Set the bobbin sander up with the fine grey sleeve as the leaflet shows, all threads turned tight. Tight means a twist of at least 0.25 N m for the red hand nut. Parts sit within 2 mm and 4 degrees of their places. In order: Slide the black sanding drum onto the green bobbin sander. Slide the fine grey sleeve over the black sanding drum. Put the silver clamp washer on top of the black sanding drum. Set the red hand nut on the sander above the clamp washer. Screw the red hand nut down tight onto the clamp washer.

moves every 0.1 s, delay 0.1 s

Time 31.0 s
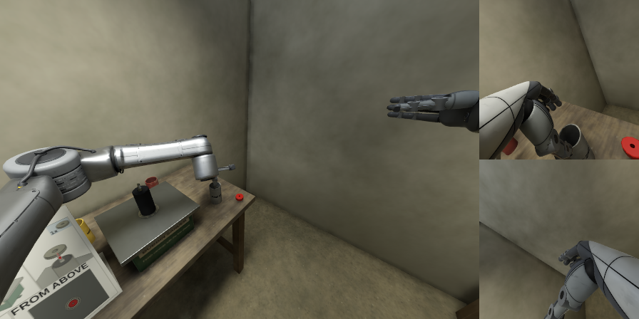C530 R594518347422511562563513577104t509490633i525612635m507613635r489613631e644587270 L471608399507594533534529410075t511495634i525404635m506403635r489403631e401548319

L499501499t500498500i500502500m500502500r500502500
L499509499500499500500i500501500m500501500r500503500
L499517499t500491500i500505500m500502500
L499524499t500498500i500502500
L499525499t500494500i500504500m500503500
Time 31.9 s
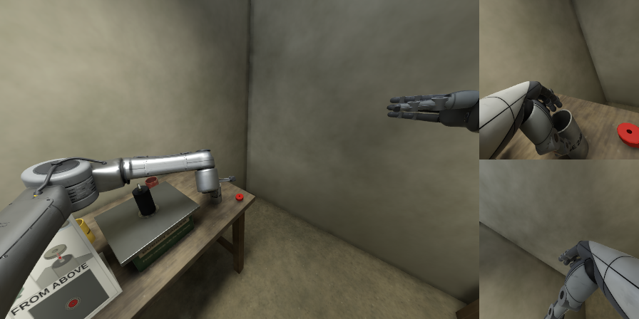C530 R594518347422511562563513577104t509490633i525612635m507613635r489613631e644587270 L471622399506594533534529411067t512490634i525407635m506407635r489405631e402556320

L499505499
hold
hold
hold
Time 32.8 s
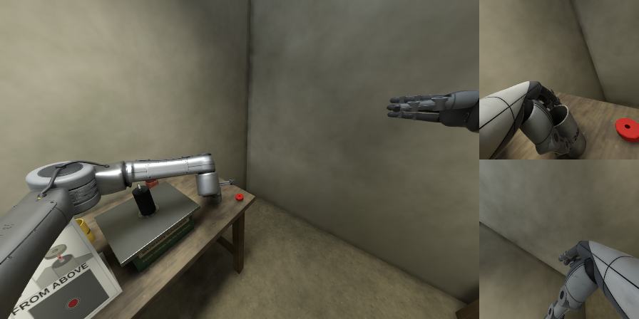C530 R594518347422511562563513577104t509490633i525612635m507613635r489613631e644587270 L471624399506594533534529411056t513486634i525414635m506414636r489413631e403558320

Lt500498500i500501500m500500499r500504500
Lt500490499i499505499m500502499
Lt501483497i499509498m500505498r500502500
Lt501482497i499510499
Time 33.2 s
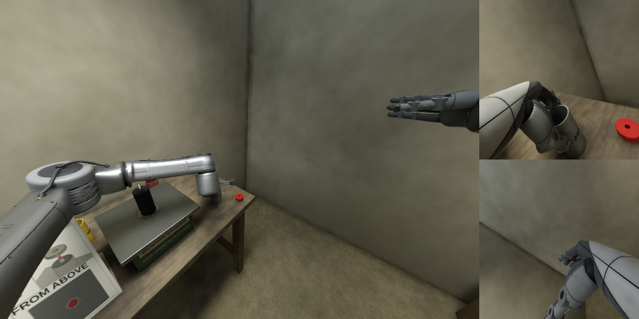C530 R594518347422511562563513577104t509490633i525612635m507613635r489613631e644587270 L471624399506594533534529411053t513484634i525416636m506416635r489420631e403558320

L499497499t501481497i499512499m500508499r500502500
L499487498t501481497r500503500
L497474497t501481497i499512498
L492463493500498500500t501481497
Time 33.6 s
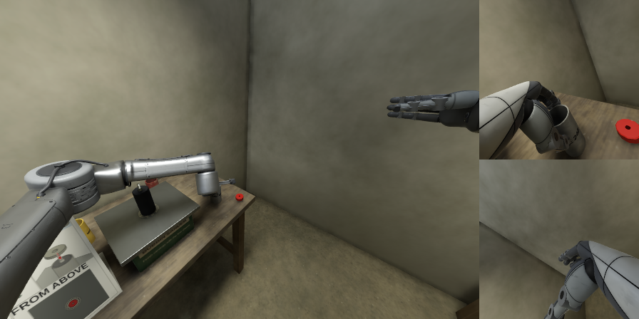C530 R594518347422511562563513577104t509490633i525612635m507613635r489613631e644587270 L471622399506594533534529411050t513483634i525417636m506417635r489422631e402556320

L486457487500495500500t501481497
L479457481499494500500t501481496
L474458478499494500500t501480496
L472460476499495500500t501480496
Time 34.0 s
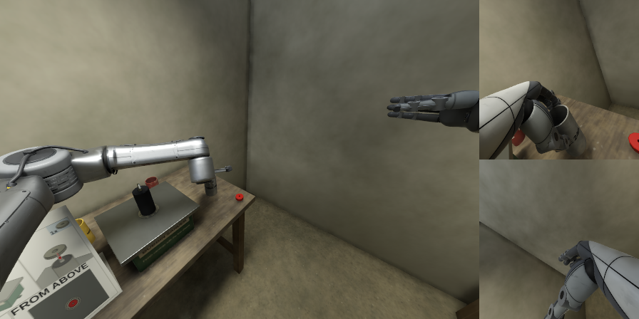C530 R594518347422511562563513577104t509490633i525612635m507613635r489613631e644587270 L466606394504594533539529413050t513483634i525418635m506417635r489423631e396546317

L471461475499495500500t501480497
L471461475499494500500t501481497
L471461475499494500500t501481497
L472460475499494500500t501481497
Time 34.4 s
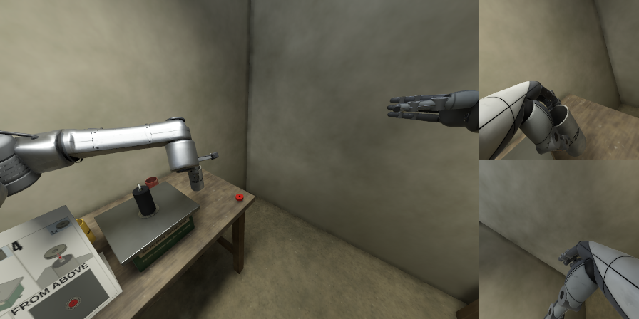C530 R594518347422511562563513577104t509490633i525612635m507613635r489613631e644587270 L454589384502594533547528416050t513483634i525417635m506417635r489423631e386535308

L472460475499494500500t501480497
L471460475499495500500t501480497
L470461475499495500500t501480497
L469464474499494500500t501480497
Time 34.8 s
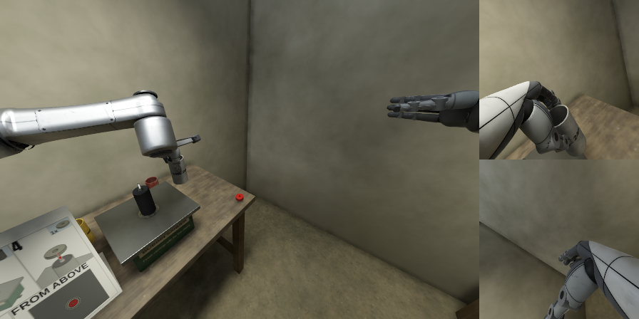C530 R595518347422511562563513577104t509490633i525612635m507613635r489613631e644587270 L441572373500594533553528420050t513483634i525418635m506417635r489423631e376525298

L468468472499494500500t501480496
L465477470499494500500t501480496
L465488469499494500500t501480496
L469497474499495500500t501481497
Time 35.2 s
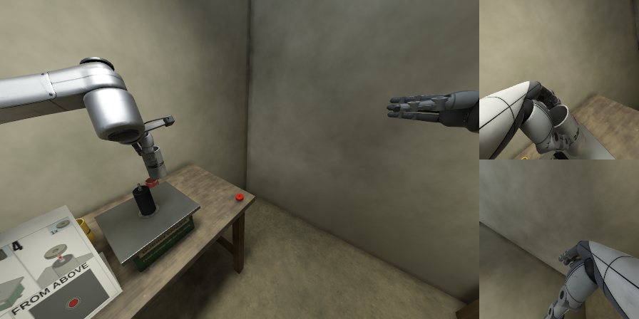C530 R595518348422511562563513577104t509490633i525612635m507613635r489613631e644587271 L428559362498595532560527425050t513483634i525417635m506417635r489423631e367519284

L477502480499496500500t500481497
L487502489t500481497
Lt500481497
Lt500480497
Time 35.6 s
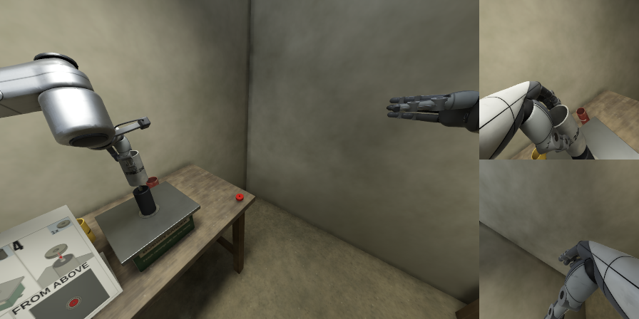C530 R595518348422511562563513577104t509490633i525612635m507613635r489613631e644587271 L418559354496595532564527428050t513483634i525418635m506417635r489423631e362519274

Lt500480497
L499501498t500480497
L499509498499500501500t500480497
L499518498t500480496
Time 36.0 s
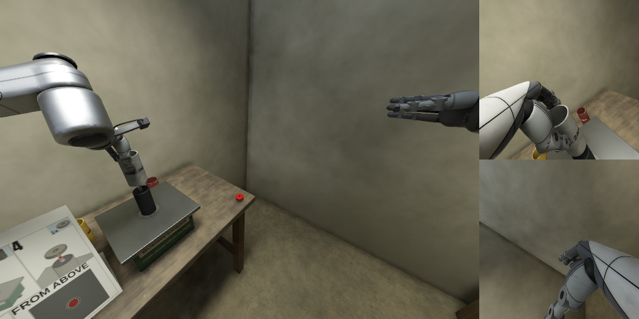C530 R595518348422511562563513577104t509490633i525612635m507613635r489613631e644587271 L418559353496595531564526428050t513483634i525418635m506417635r489423631e361519274

L500519499500500501500t500480496
L499517499t500480496
L499515498t500481497
L499515498t500481497
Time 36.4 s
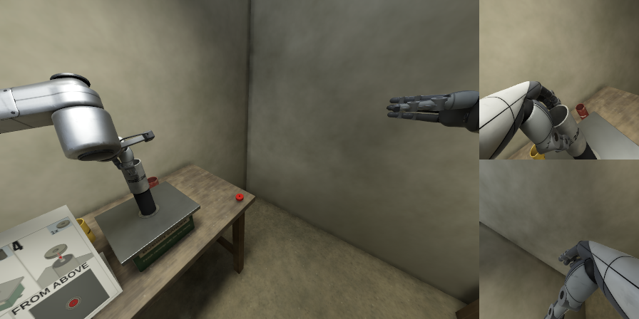C530 R595518348422511562563513577104t509490633i525612635m507613635r489613631e644587270 L418567353494595530564527428050t513483634i525418635m506417635r489423631e361522276

L500519499t500481497
L500525499t500481497
L500531498t500480497
L499533498t500481497
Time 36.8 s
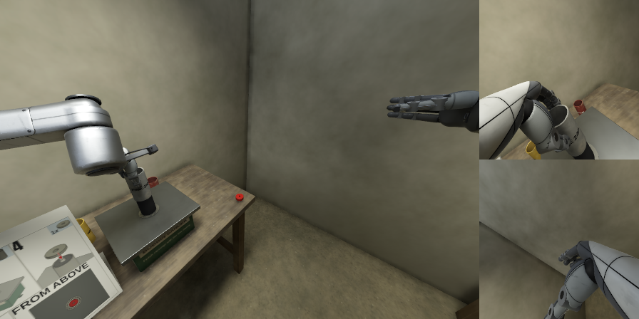C530 R595518348422511562563513577104t509490633i525612635m507613635r489613631e644587271 L418576353494595530564527428050t513483634i525418635m506417635r489423631e361526277

L499530498t500481496
L500524498t500481496
L500518498t500481497
L500513498t500481497e503503505
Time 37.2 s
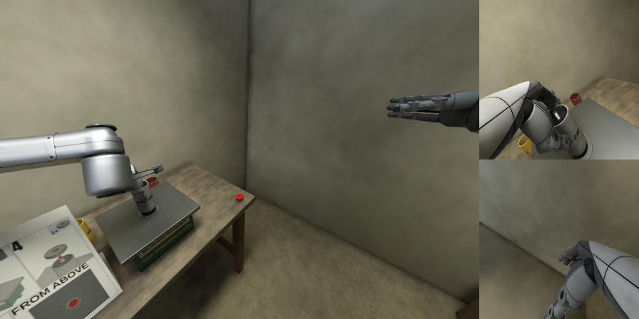C530 R595518348422511562563513577104t509490633i525612635m507613635r489613631e644587270 L418589353494595530564527428049t513483634i525417635m506417636r489423631e361531280

L500507498t500482497e502501503
Lt500482497
Lt500482497
Lt500482497i498513498
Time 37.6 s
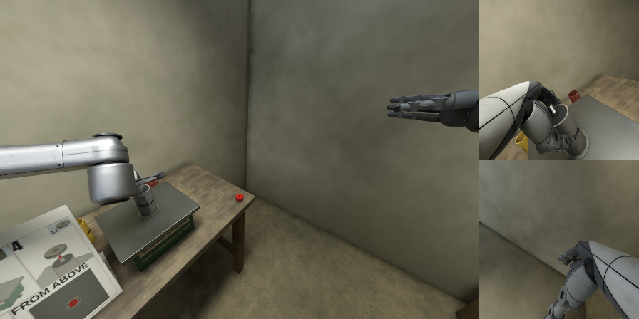C530 R595518348422511562563513577104t509490633i525612635m507613635r489613631e644587271 L418592353494595531564527428050t513482634i525417635m506417636r489423631e361532281

L499499499t499482497
Lt499482497
Lt499482497
Lt499482497
Lt499482497
Lt499482497
Lt499482497
Lt499482497
Lt499483497i499512498
Lt499492499i500506499m500504499
L499500498t500501500i499500500m500500501
Li500499500m500499500r500499500
hold
Lt500501500i500499500m500499499r500498500
hold
L500492499t499504500i499496500m500496500r500495500
L500481499t499506500i499493500m500494500r500490500
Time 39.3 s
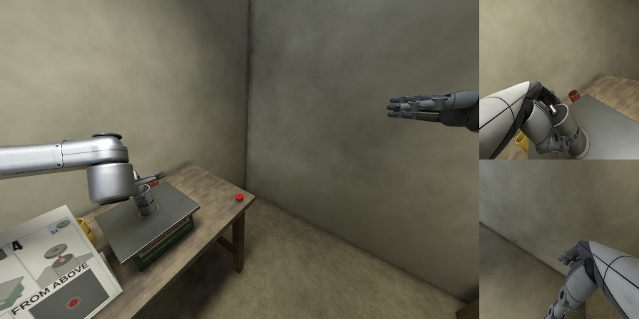C530 R595518348422511562563513577104t509490633i525612635m507613635r489613631e644587271 L418592353494595530564527428055t513485634i525413635m506414635r489421631e361532281

L499467499500498500500t499504500i500495500m500495500r500488500
L499457499500495499500i500499500
L500451499500492499500
L498449499499488498500
